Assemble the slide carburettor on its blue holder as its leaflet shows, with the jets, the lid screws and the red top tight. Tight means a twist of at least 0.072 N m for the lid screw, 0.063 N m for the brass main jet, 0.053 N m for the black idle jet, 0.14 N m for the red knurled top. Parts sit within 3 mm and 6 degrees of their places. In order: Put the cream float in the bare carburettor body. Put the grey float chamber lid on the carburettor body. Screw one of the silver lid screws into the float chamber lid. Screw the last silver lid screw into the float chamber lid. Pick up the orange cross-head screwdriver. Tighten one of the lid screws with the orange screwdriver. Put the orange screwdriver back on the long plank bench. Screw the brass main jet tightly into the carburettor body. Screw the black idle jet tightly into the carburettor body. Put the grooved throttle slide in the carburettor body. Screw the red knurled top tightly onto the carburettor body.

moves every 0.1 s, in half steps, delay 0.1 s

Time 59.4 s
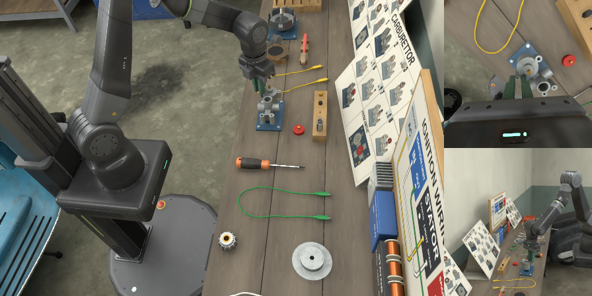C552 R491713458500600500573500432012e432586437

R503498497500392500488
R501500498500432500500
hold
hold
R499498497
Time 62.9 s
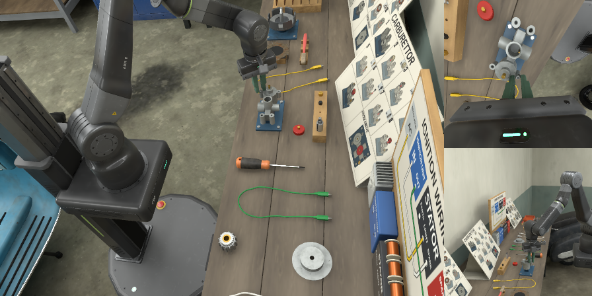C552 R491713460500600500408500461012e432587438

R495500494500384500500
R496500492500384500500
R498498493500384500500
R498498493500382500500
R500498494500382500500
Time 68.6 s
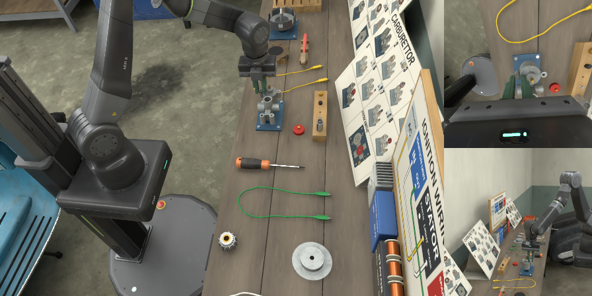C552 R492713457499600500599501489012e432587437

hold
R499498497500508500500
R496498499500548500500
R496498499500594500500
R494498500500614500500
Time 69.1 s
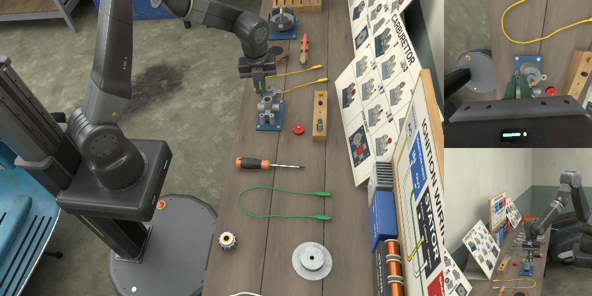C552 R492713457500600500599500484008e432586437

R496498501500616500500
R495498503500616500500
R495498503500616500500
R497498503500616500500
R497498503500616500500
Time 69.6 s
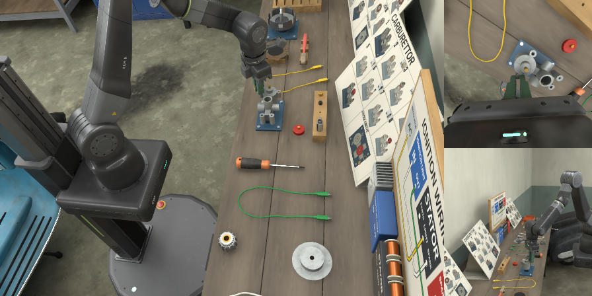C552 R491713458500600500531500405008e431586437

R499498504500616500500
R499498504500616500500
R501498503501616498500
R501498503501616498500
R501498503503616499500
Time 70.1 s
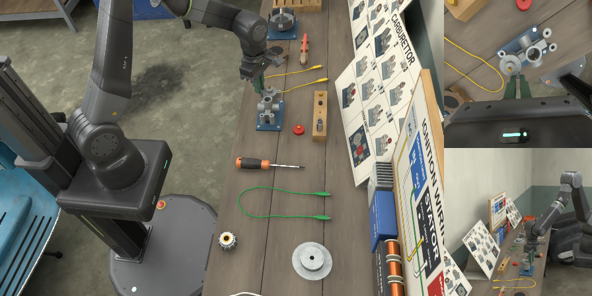C552 R491713459500600499430499429008e432587438

R502498501502618501500
R504498501500618500500
R503498499500608500515
R500498500501566498505
R500498500501524498500
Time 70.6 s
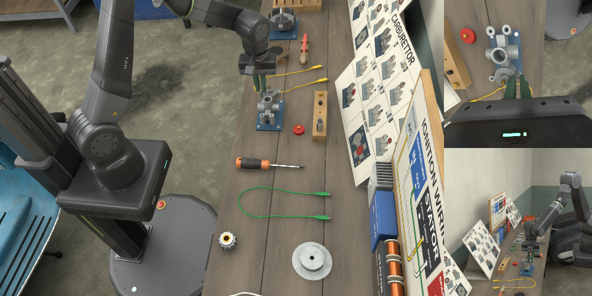C552 R492713460499600500404499529008e432587438

hold
R501498498500492500500
R497498497500458500500
R494498498500422500500
R492498499500404500500
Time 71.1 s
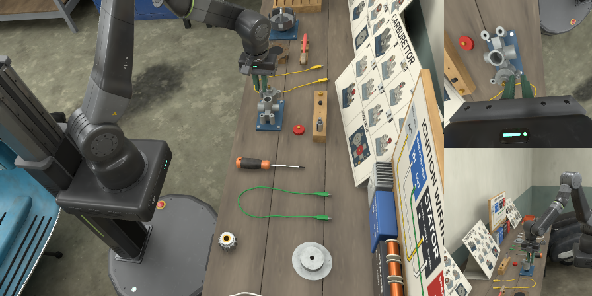C552 R492713460500600500404500526013e432587438

R492498498500400500500
R495498496500402500500
R495498496500402500500
R495500496502402501500
R495500494502402501500
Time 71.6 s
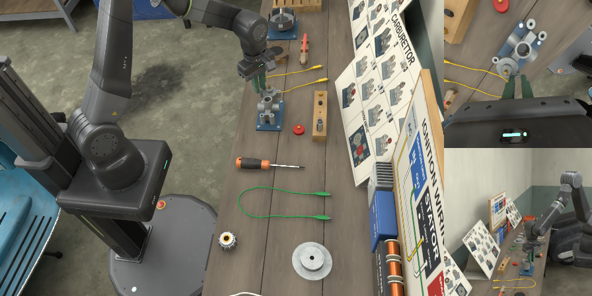C552 R491713460500600499421500439013e431587438

R498498493500402500500
R497498495500408500487
R497498497500442500500
hold
hold
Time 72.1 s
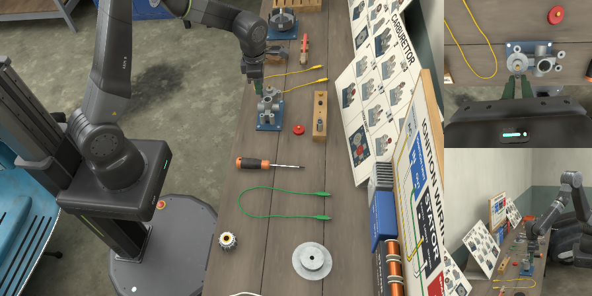C552 R491713459500600500489500401013e431586437

R498498499500500500500
hold
R498498499500506500500
R498498499500540500500
R499498502500576500500
R499498502500592500500
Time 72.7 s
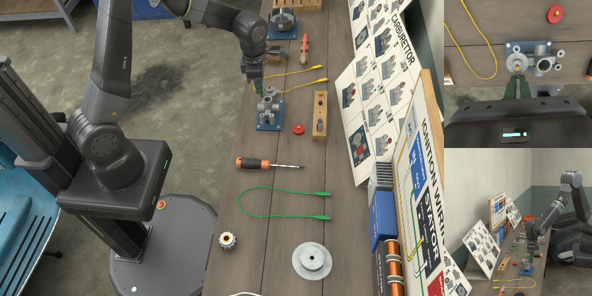C552 R491713459500600500478500403008e431586437

R501498503501594498500
R501500503501594498500
R502500501500594500500
R502498501500594500500
R502498501500588500514
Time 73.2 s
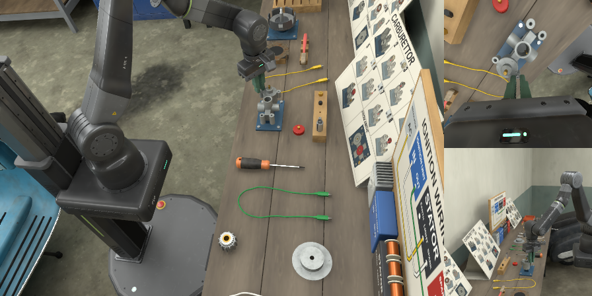C552 R491713460500600500411500455008e432587438

R500498500501556498505
hold
hold
hold
hold
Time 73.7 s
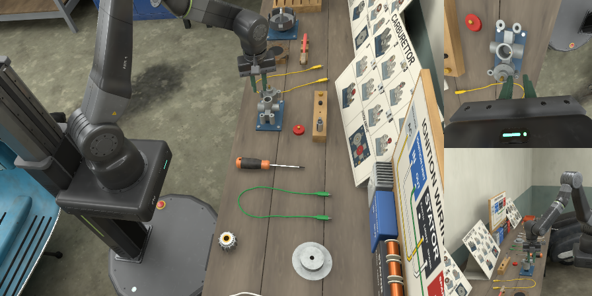C552 R491713460500600500400500496014e432587438

hold
R499498497
hold
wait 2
R497500497500458500500
R495500496500416500500
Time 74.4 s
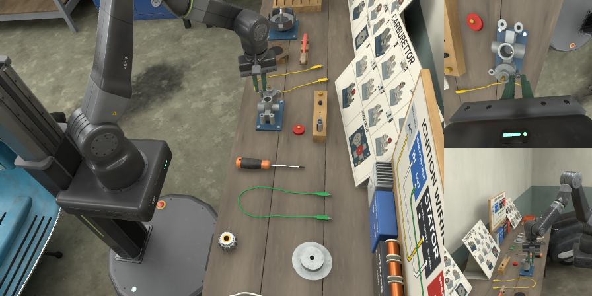C552 R492713460500600500400500496013e432587438

R493498496500402500500
R495496496500400500500
R497498497500400500500
R497500495500400500500
R500500494500400500500
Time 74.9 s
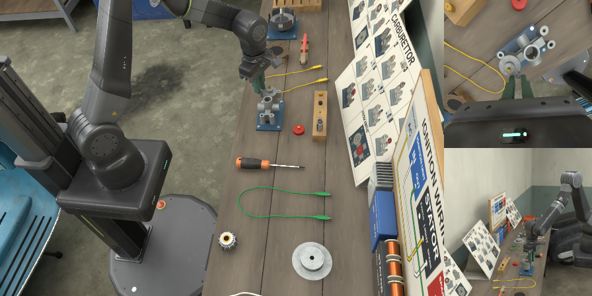C552 R491713459500600500439500420013e431586438

R502498494500400500500
R503498497500400500500
R503498499500406500487
R501498498500440500500
hold
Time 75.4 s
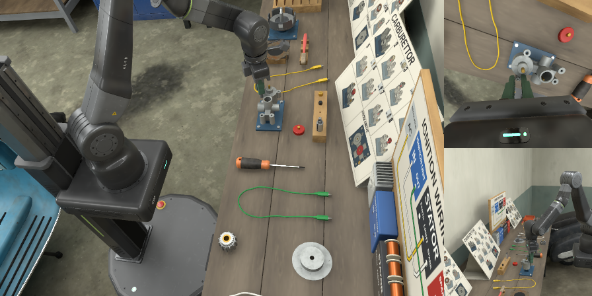C552 R492713459500600500528500404013e432587437

hold
hold
hold
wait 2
R499498497500542500500
R499498497500586500500
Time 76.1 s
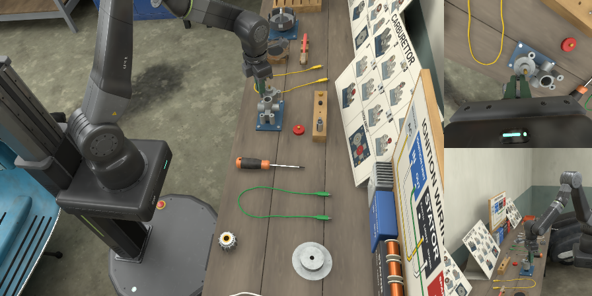C552 R492713459500600500536500407008e432587437

R499498497500600500500
R498498499500474500500
R496498499500430500500
hold
hold
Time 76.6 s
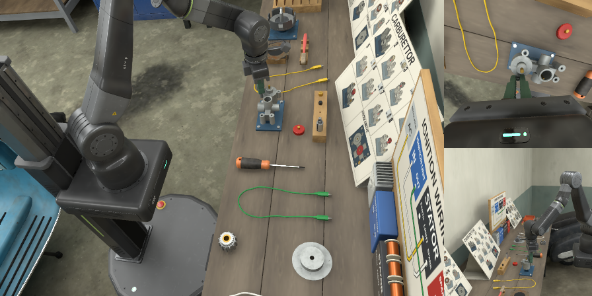C552 R492713459500600500516500401008e432587437

hold
R497498497500550500500
R497498497500598500500
R499498497500614500500
R499498497500610500515
